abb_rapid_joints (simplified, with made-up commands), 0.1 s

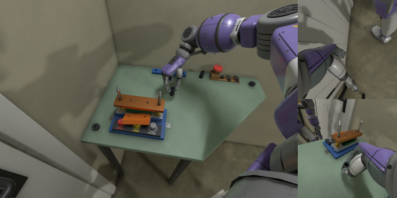R joints 113 65 -116 65 143 -77 -86, 432 -380 872, -31 9 -94, 25 97 1, 7, tips 17 32 124, 17 61 125, 7 45 63, -10 43 56. L joints 2 14 -7 37 -1 -15 10, -34 331 404, -62 17 -76, -78 -7 62, 96, tips 15 12 123, 21 -106 124, 4 -106 125, -13 -107 122. Torso joints 430. Base. Head -36 50. Camera 149 -45 1308, 52 -38 -77, -59 -81 0
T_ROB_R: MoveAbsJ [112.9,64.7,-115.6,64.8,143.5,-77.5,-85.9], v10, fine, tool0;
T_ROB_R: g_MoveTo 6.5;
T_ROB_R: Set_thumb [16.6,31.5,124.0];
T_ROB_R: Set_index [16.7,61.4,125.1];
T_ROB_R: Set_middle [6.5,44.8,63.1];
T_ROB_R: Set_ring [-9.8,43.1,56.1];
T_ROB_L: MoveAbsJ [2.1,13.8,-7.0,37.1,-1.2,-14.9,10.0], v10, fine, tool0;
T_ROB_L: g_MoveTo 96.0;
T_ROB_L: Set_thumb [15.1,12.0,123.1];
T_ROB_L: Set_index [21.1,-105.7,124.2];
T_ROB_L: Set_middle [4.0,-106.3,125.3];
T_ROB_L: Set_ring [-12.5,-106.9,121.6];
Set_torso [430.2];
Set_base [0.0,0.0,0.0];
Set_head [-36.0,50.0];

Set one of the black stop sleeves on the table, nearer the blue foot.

T_ROB_R: MoveAbsJ [108.6,62.7,-114.7,60.6,144.7,-76.4,-89.1], v200, fine, tool0;
T_ROB_R: g_MoveTo 0.0;
T_ROB_R: Set_thumb [18.6,49.5,118.1];
T_ROB_R: Set_index [18.7,43.5,118.2];
T_ROB_R: Set_middle [6.5,44.3,63.1];
T_ROB_R: Set_ring [-9.8,42.7,56.1];
T_ROB_L: MoveAbsJ [2.1,13.8,-7.0,37.1,-1.2,-14.8,10.0], v10, fine, tool0;
Set_base [-0.1,0.1,0.0];
Set_head [-35.9,50.0];
